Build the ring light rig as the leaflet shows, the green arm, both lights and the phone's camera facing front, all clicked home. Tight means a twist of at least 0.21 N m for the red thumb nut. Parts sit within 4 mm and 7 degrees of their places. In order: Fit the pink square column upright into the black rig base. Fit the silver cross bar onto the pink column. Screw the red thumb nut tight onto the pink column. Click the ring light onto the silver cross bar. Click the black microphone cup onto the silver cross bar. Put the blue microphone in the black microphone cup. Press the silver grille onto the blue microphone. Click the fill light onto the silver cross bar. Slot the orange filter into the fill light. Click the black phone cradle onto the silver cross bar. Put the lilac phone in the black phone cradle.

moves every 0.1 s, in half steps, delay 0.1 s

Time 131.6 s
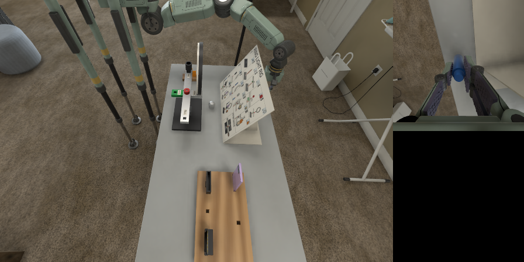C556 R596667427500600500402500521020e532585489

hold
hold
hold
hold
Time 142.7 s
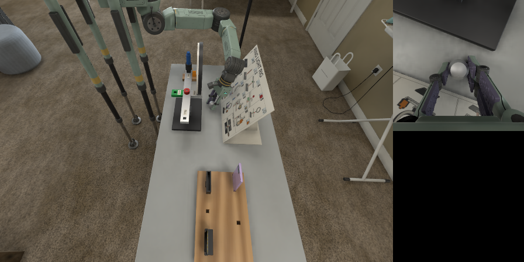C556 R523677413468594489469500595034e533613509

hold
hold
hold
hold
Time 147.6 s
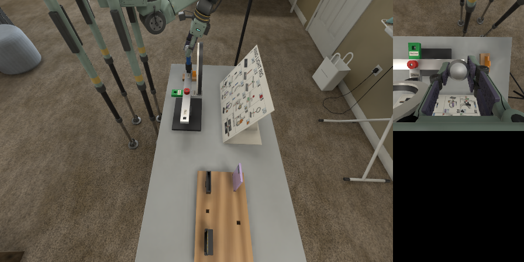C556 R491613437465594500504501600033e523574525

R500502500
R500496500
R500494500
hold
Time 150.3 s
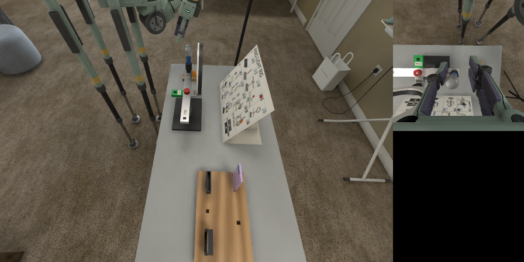C556 R479598442467594501503501600040e518566527

R491498505
hold
hold
hold
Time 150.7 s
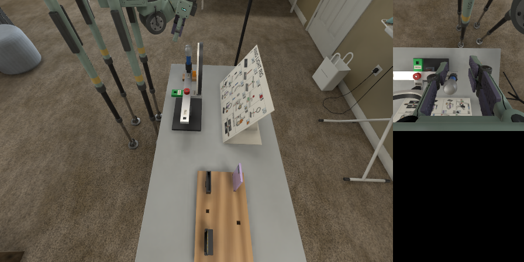C556 R478598443466594501503501600040e517566527

B499498500
B497496501
B495492503
B493489504
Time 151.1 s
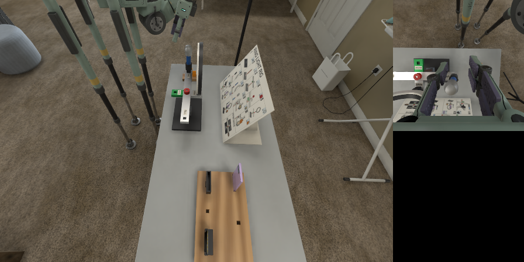C556 R478598442466594501503500600040e517566527

B492486504
B490484505
B488481506
B486478507
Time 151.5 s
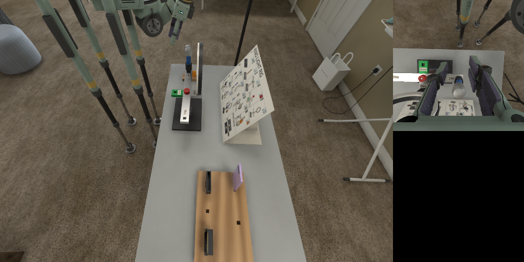C556 R474598435466594500501501600040e512566520

B485475507
B483472508
B481470510
B480468510
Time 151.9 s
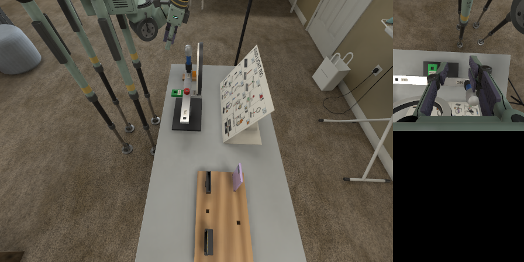C556 R469598425466594499499501600040e505566511

B479466510
B478464511
B476462512
B476461513
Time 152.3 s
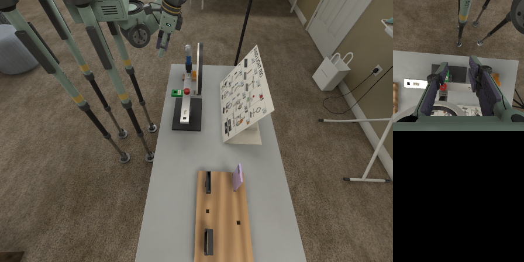C556 R463598411466594498496501600040e496566498

B475460513
B474458513
B473456513
B474456513
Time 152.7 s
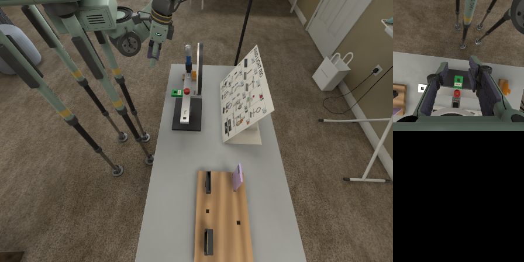C556 R457598394466594497491500600040e486566483

B473456514
B472456514
B472455514
B473455514
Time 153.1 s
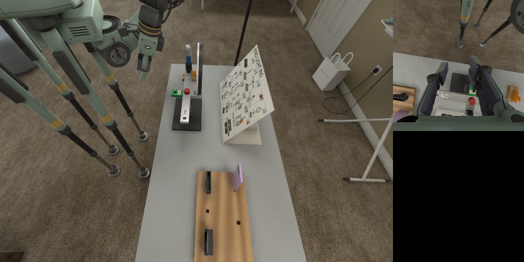C556 R451598379466594495488501599040e478566470

B473456514
B473456514
B473457513
B474457513
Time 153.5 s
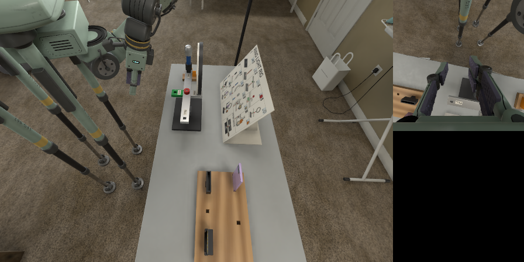C556 R446598361466594494483501599040e469566453

B475459513
B475460513
B476462511
B477463511
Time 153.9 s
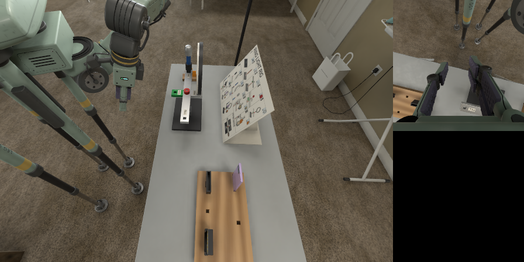C556 R442598344467594493480500598040e461566437

B479465511
B480468510
B481470509
B483472509
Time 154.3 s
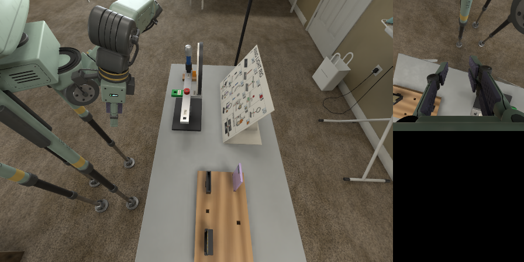C556 R438598328467594491476500597040e453566420

B484474508
B486478507
B488480506
B490483505
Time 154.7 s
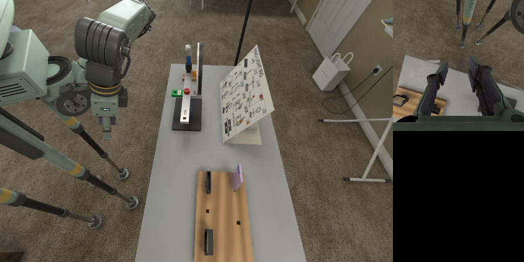C556 R436598319467594491474500597040e450566412

B491486505
B493489504
B494492503
B496495501
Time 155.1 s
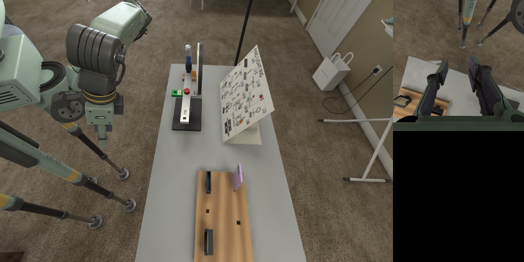C556 R435598313467594490473500596040e447566406

hold
hold
hold
R512508490501494498500e516512490
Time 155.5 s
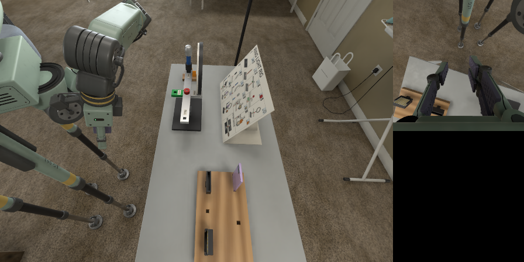C556 R435598313467594490473500596040e447566405

R529516477504486497500e530518479
R554530458506476496500e537514465
R571542441507466495500e543514452
R584550430509460491500e546512442
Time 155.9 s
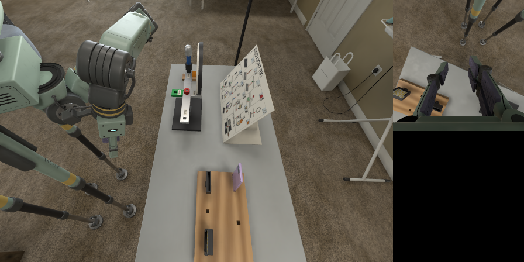C556 R444603306471595490460498592040e452568401

R590552426509458491500e547514436
R592552427509456491500e545518435
R592552427510456489500e543522430
R592552425510456489500e535512428
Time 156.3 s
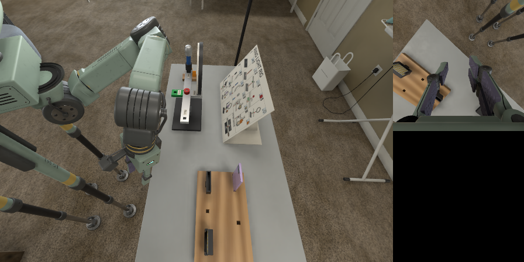C556 R464614290479597489433494574040e463572387

R590552426507456490500
R592552427508456488500
R592552427510458489500
R592552427510458489500
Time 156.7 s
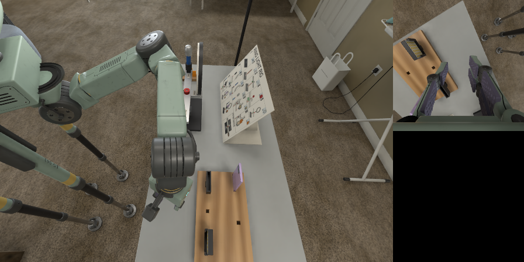C556 R484626275488599492412494548040e470573370

R592552427508456488500
R589552428508458488500
R584552432507460490500
R567556446506468492500
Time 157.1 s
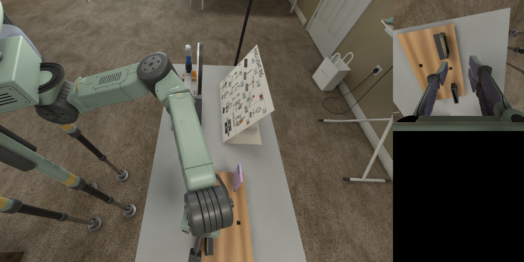C556 R505639257497600498401497514040e474578343

R545558462504478493500
R525550481
R507538495499496497500
R502522501
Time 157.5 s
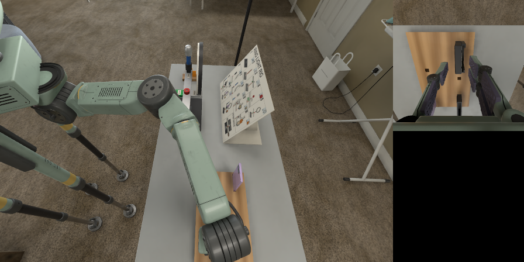C556 R512650252500600500400500504040e475584335

hold
hold
hold
R501510498
R499522497
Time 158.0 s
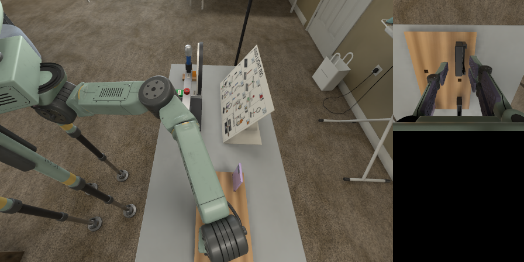C556 R512651252500600500400500504040e475585335

R498534499
R500540500
R500534500
R498526499500502500500
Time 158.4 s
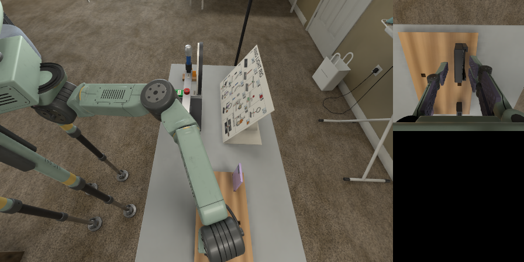C556 R512658252500600500400500504040e476589335

R498514499
R500504500
hold
R500500500500500500460
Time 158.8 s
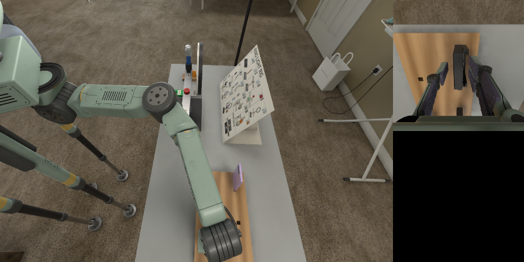C556 R512661252500600500400500505040e476590335

hold
hold
hold
hold
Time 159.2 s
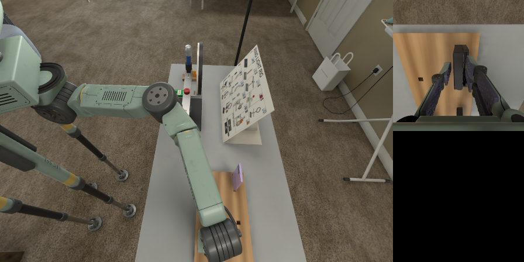C556 R511661252500600500400500505024e476590335

hold
hold
hold
hold
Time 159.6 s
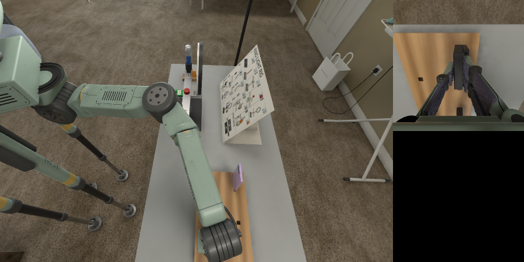C556 R511661252500600500400500505015e476590335

hold
hold
hold
R500484500
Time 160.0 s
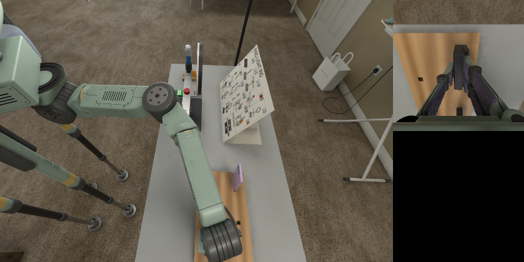C556 R511661252500600500400500505015e476590335

R499466502
R499448506
R495440515
R484438546
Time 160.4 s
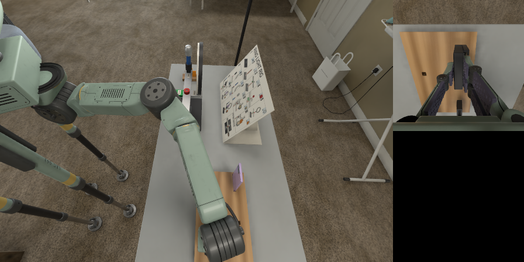C556 R511653253500600500400500505015e475586336

R475438574
R469440594
R467442604e487472607
R468446607501498503500e483482607
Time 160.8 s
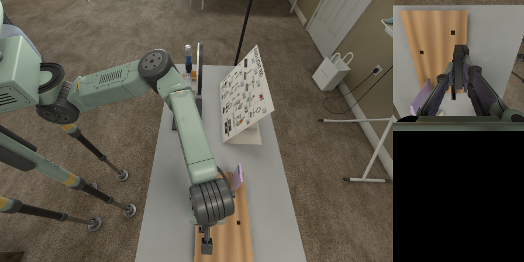C556 R505639270501600499400501505015e474577352

R470450610e480498608
R474454612e477508607
R477460616e466502606
R480466617e455494601
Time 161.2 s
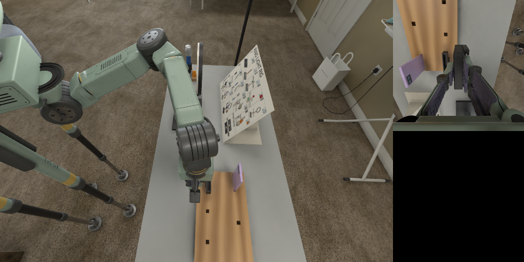C556 R498627297501600499400501504015e467575382

R482468618502500501500
R483472621
R484474624
R484476624
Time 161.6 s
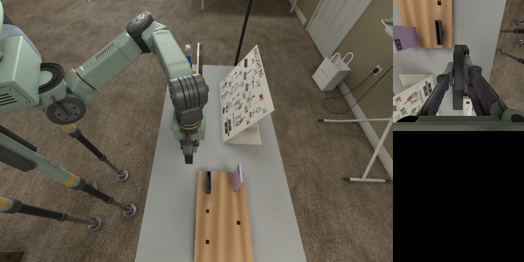C556 R495622320501600499400501504015e457574399

R486474624e420496581
R487474623e418494571
R486476620
R487488607
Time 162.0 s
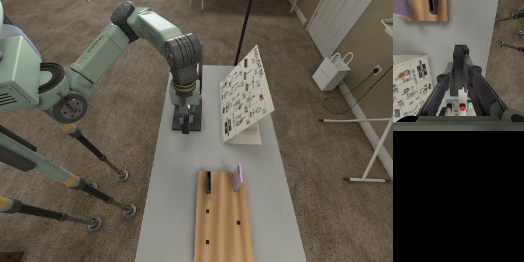C556 R491616350501600499400501504015e436574420

R490502584
R494518548
R498526517
R501520503
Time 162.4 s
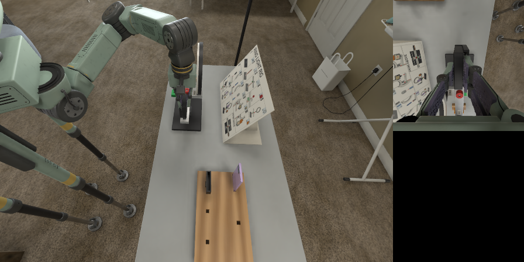C556 R489619362500600500400500504015e428578426

R502506501500498500500
hold
hold
R500508500
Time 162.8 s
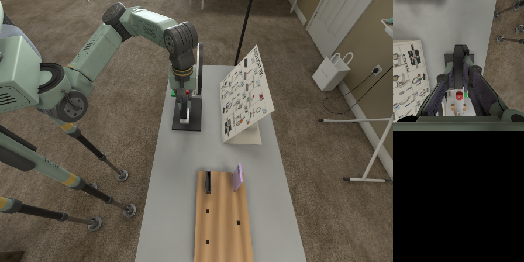C556 R489619362500600500400500503015e428579426

R500516500
R500520500
R500520500
R500520500
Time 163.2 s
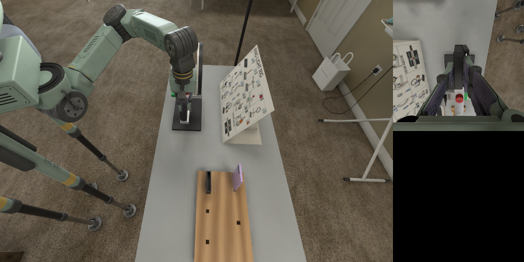C556 R489623362500600500400500503015e428580426

R500518500
R500514500
hold
hold
R500516500
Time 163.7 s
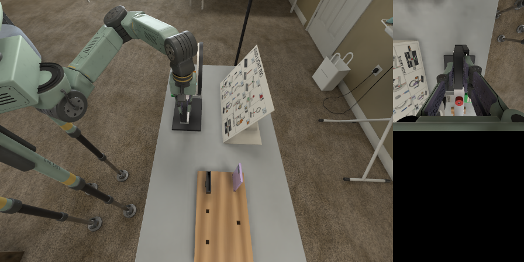C556 R489625362500600500400500503015e428581427

R500524500
R500526500
R500530500
R502532501
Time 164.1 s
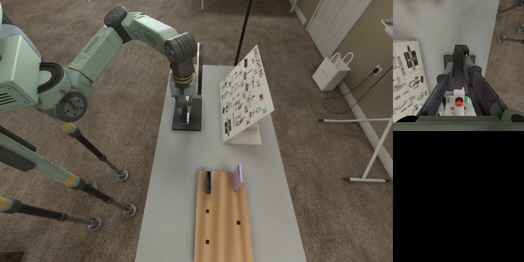C556 R489626362500600500400500503015e428582427

R502530501
R502522501
R500512500
R500504500
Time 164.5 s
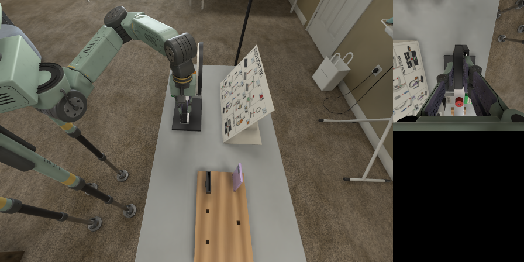C556 R489626362501600500400501503015e428582427

R500496500
R500494500
hold
hold
R500496500500500500516
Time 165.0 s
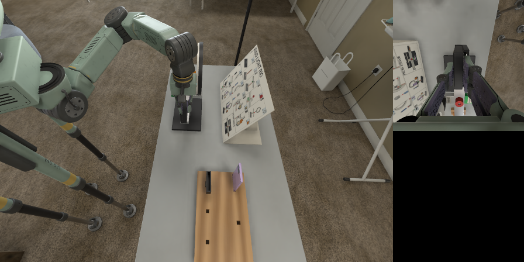C556 R489626362500600500400500503015e428582427

hold
hold
hold
hold
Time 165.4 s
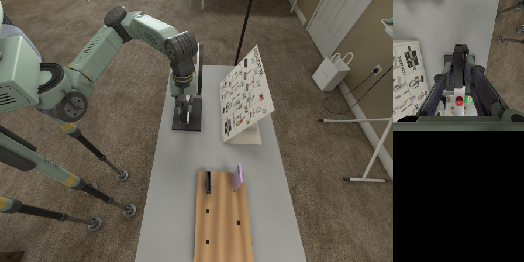C556 R489625362500600500400500503030e428581427

R500500500
R500490500
R500474500
R496460503
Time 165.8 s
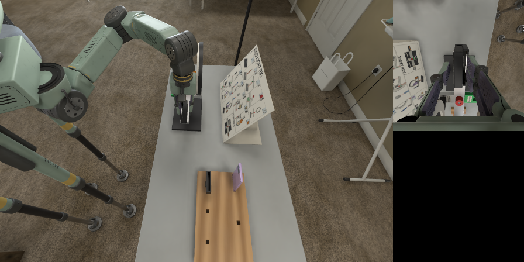C556 R489625362500600500400500503031e428581427

R491452509500498500500
R472458529500490500497
R444480559500480500500
R419498583500474500500e386502542
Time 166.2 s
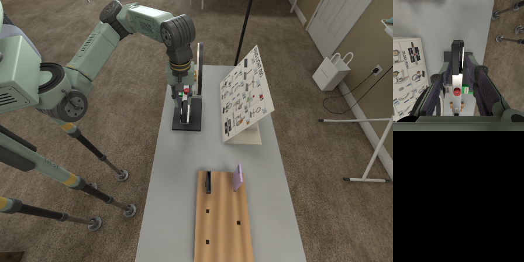C556 R485615366500600500400500498029e419577430

R411506590500470500500e358488535
R408508593501470503500e352492525
R407510595501470503500e356510516
R409510594499470502500e350502498
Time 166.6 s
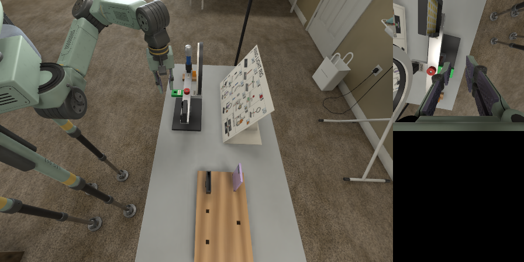C556 R465616386501600500403501476028e387577435

R409510596499468502500e351502485
R408508593502468501500e363510475
R407510595502468501500e365500458
R410510592501470503500e382504454
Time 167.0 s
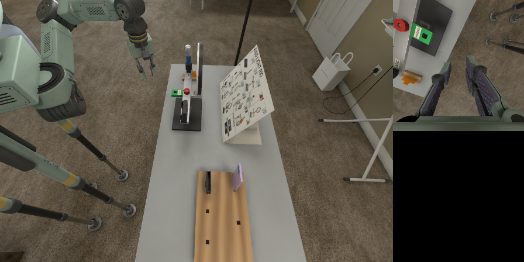C556 R444618407501600500412501453028e355578429

R412510593501470503500e395490442
R426512591501470503500e419486447
R446514587502470501500e450500466
R474518581502470501500
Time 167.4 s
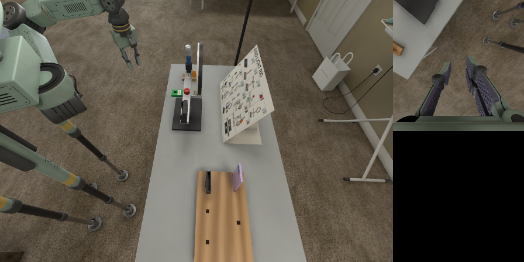C556 R426620427500600500425500434028e337578419

R504522573502468501500
R535528569502468501500
R566532561502470501500
R591534556502470501500
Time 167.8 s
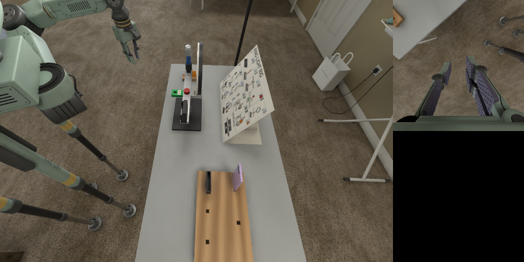C556 R429626443500600500443500418028e344578423

R609536551502470501500
R620538550501468498500
R625540550503468499500
R624538547503470499500
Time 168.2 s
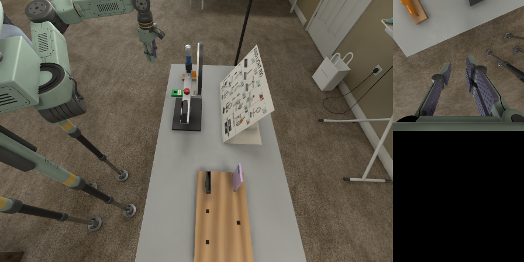C556 R448633454499600499461499408028e361579431

R626538546503470499500
R622540546503470499500
R622540546504470497500
R608544539504472497500
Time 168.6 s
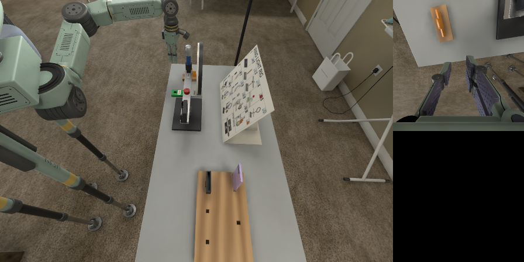C556 R477642466499600499486499401028e396585437

R581552526503480499500
R553552515501488498500
R527546504
R510532498
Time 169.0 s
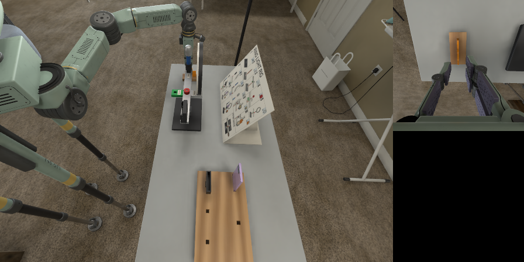C556 R491652472499600499500499400028e409592436

R504514497503500499500
hold
hold
hold
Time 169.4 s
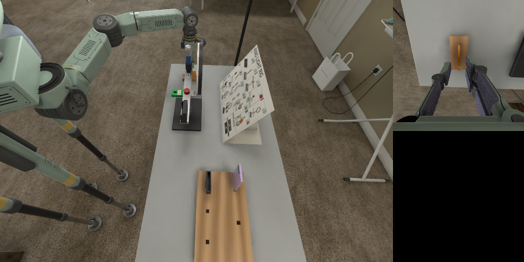C556 R492655472500600500500500400028e409592436

R501516498
R501532498
R501538498
R503534499
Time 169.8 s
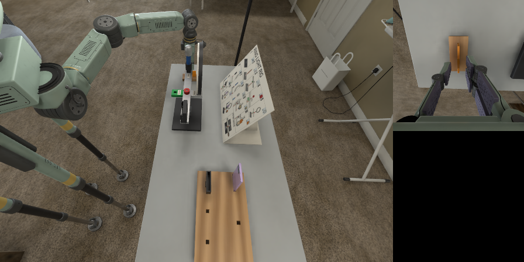C556 R492659472499600500500500400028e409594437

R500520500
R500506500
R500500500499500497500
R500500500499500497472
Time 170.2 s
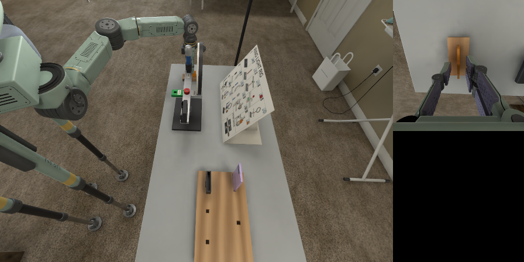C556 R492664472500600500500500400028e409596437

R500500500500500500500
hold
hold
hold
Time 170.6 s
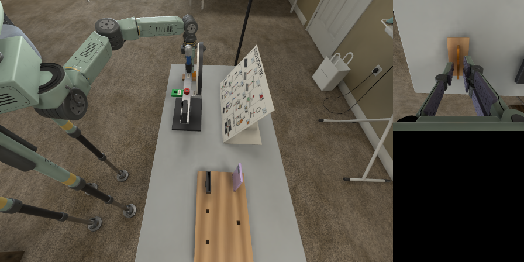C556 R492664472500600500500500400011e408596437

hold
hold
hold
hold
